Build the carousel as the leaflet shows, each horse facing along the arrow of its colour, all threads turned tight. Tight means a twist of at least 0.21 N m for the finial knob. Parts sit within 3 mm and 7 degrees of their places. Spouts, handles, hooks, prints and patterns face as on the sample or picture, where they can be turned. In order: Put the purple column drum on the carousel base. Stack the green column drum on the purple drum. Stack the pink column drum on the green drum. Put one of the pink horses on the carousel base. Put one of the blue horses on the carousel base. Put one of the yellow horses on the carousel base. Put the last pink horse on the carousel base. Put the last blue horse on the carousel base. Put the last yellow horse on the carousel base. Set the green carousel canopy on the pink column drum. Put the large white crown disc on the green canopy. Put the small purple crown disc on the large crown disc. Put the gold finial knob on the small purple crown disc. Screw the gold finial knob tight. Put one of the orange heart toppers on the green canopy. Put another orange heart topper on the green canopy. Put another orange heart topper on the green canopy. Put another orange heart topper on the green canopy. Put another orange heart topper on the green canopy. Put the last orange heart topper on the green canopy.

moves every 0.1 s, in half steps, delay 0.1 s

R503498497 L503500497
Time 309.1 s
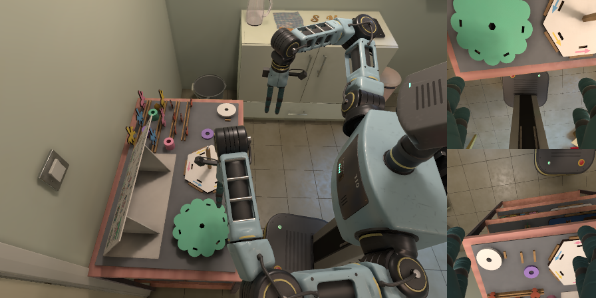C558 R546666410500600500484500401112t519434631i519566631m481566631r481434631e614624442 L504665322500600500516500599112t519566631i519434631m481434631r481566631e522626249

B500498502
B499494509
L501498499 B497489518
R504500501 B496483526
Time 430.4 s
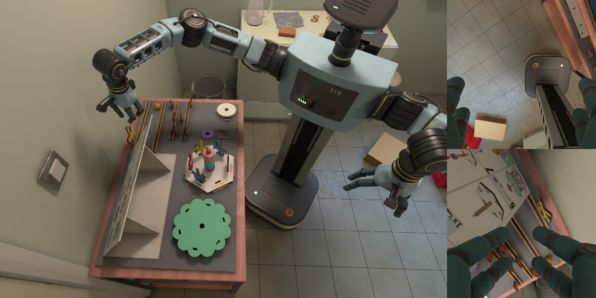C558 R416666388489599507414487549022t518481631i519519631m481519631r481481631e473619441 L601654309500600500416500555112t519566631i519434631m481434631r481566631e672628314

R429624547501452507500e490534498
R443600539500462506500e493522490
R459574529500474503500e496518484
R476544518500484503500e497508486
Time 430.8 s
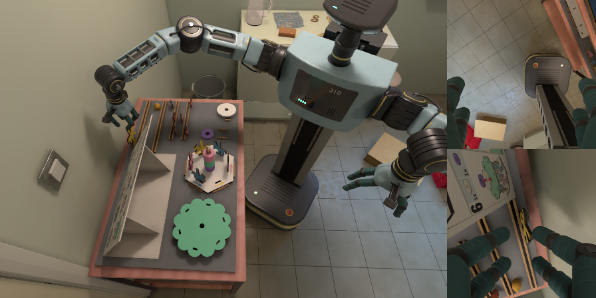C558 R404686395486599504404485523022t518481631i519519631m481519631r481481631e471625442 L601654310500600500416500555112t519566631i519434631m481434631r481566631e672628314

hold
hold
hold
hold
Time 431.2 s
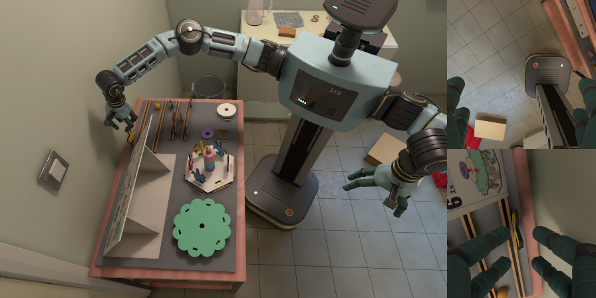C558 R401692397485599503403485517022t518481631i519519631m481519631r481481631e471626440 L601654309500600500416500555112t519566631i519434631m481434631r481566631e672628314

hold
hold
hold
R504498501
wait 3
R501508513
R501524524499502501500
R500550525
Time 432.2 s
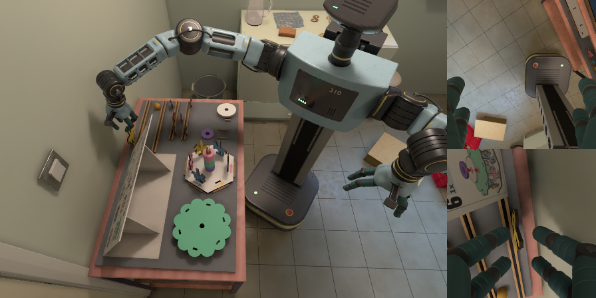C558 R401692397485599503403484517022t518481631i519519631m481519631r481481631e471626441 L601654309500600500416500555112t519566631i519434631m481434631r481566631e672628314

R500576520e497514494
R501590513e495514477
R501592507500500500500e493516465
R503578503e495516466
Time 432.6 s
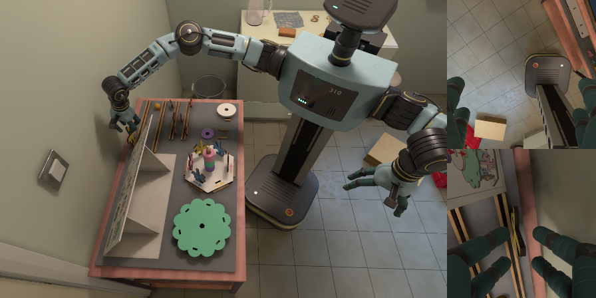C558 R401702400484599503403484517022t518481631i519519631m481519631r481481631e470628441 L601654310500600500416500555112t519566631i519434631m481434631r481566631e672628314

R503558503
R503534503
hold
hold
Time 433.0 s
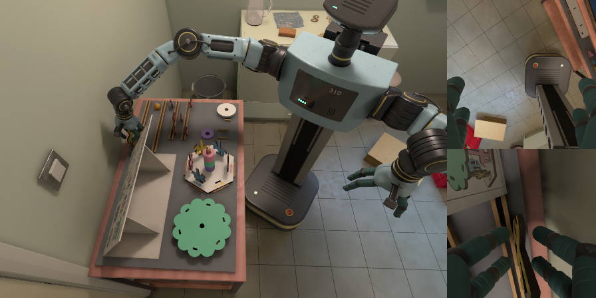C558 R401713401484599503403484517022t518481631i519519631m481519631r481481631e470630437 L601654309500600500416500555112t519566631i519434631m481434631r481566631e672628314

R503500500
hold
hold
Rt500505500i500496500m500495500r500505500
hold
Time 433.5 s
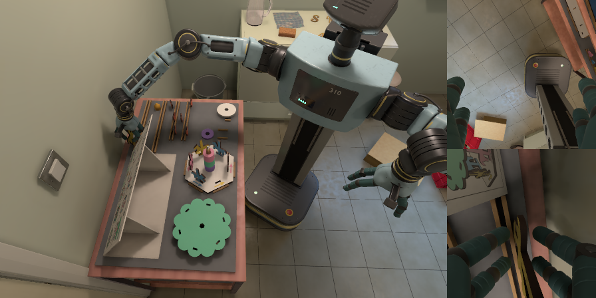C558 R401714401484599503403484517022t518481631i519519631m481519631r481481631e470631437 L601654309500600500416500555112t519566631i519434631m481434631r481566631e672628314

R501500501t500505500i500496500m500495500r500505500
Rt500505500i500496500m500495500r500505500
Rt500505500i500496500m500495500r500505500
Rt500505500i500496500m500495500r500505500
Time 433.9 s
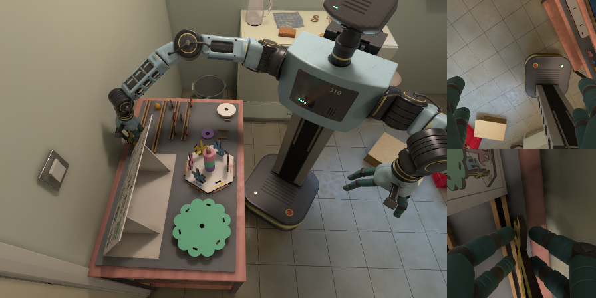C558 R400715401484599503403484517012t518487631i519515631m481514631r481486631e470631437 L601654310500600500416500555112t519566631i519434631m481434631r481566631e672628314

Rt500505500i500496500m500495500r500505500
Rt500505500i500496500m500495500r500505500
Rt500501500i500499500m500499500r500501500
R504498501t500509495i500485493m500485492r500515492
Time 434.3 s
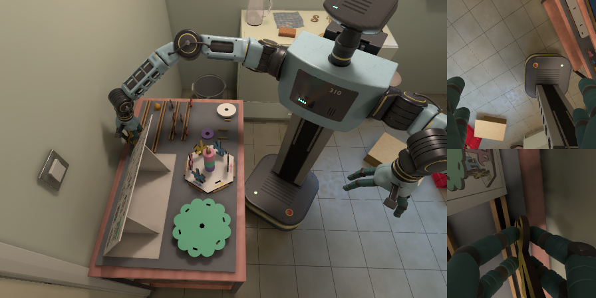C558 R400715401484599503403484517004t518492631i519512631m481510632r481490632e470631437 L601654310500600500416500555112t519566631i519434631m481434631r481566631e672628314

Rt500518489i500472483m500472482r500528482
R503494500t500524484i500464474m500464473r500536473
R504478501t500522486i500466476m500465475r500534475
R506456500
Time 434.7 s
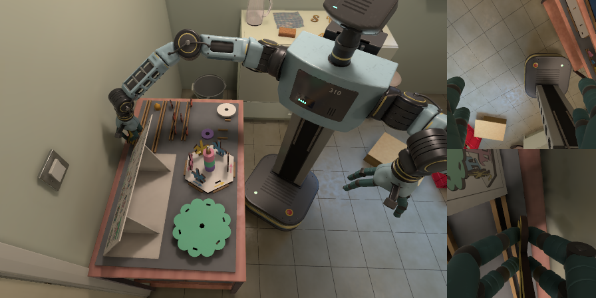C558 R401715401484599503403484517000t518494630i519510630m481508631r481492630e470631437 L601654309500600500416500555112t519566631i519434631m481434631r481566631e672628314

R513424496500502500500
R523396492500504500500
R537370483499508499500
R551354478499510499500
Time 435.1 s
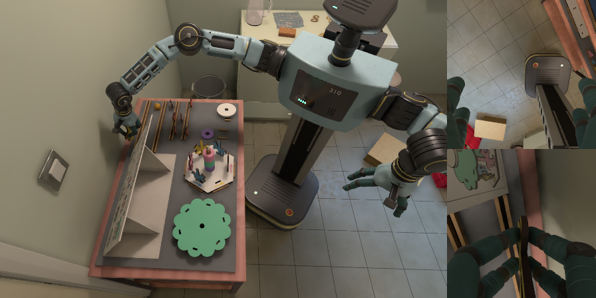C558 R402705400484599502403484518000t518494630i519510630m481508631r481492630e471626440 L601654310500600500416500555112t519566631i519434631m481434631r481566631e672628314

R561348471499514499500
R570348468497516497500
R577350464497518497500
R584352460496520496500
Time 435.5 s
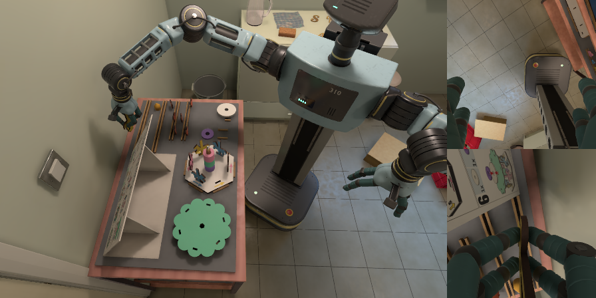C558 R410682395485599502404485525000t518494630i519510630m481508631r481492630e475616446 L601654310500600500416500555112t519566631i519434631m481434631r481566631e672628314

R587354457496522496500
R590358457494524497500
R591370456494526497500
R594388456494526497500
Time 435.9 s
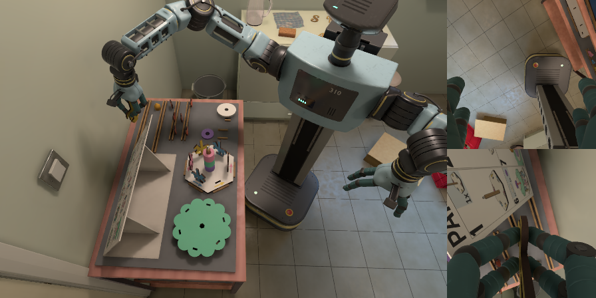C558 R423658388486599501408487536000t518494630i519510630m481508631r481492630e480606447 L601654309500600500416500555112t519566631i519434631m481434631r481566631e672628314

R598422452494528497500
R604458449493532496500
R610502443492534497500
R615538441490536496500
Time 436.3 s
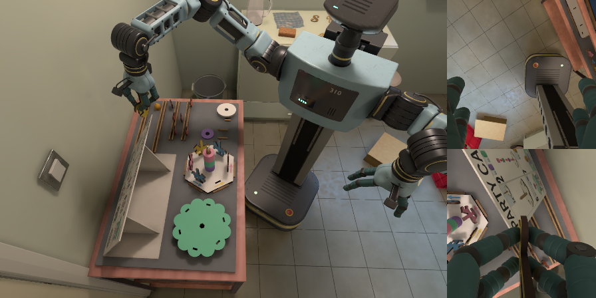C558 R438644381487599499414489550000t518494630i519510630m481508631r481492630e485598446 L601654309500600500416500555112t519566631i519434631m481434631r481566631e672628314

R621568438489538497500e506492492
R624586438489538497500e496502484
R628596436489538500500e490506473
R629602435489538500500e486512460
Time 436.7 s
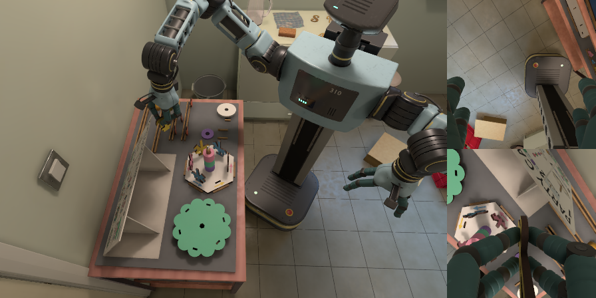C558 R456652370487599497426492567000t518494630i519510630m481508631r481492630e487596445 L601654309500600500416500555112t519566631i519434631m481434631r481566631e672628314

R629604435489536500500e478522446
R627604438487534498500e470536435
R617606442490530498500e465546427
R604610449490524498500e470548420
